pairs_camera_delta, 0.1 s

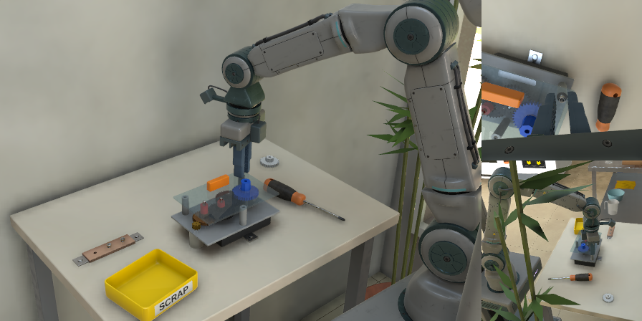R 2 17 1339, -3 87 49, 47 -42 78, 15. Camera 1617, 2 -87 -49

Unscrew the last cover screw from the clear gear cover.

position x=+0 y=-1 z=+0 rotation rx=-0.7 ry=+24.7 rz=+13.8
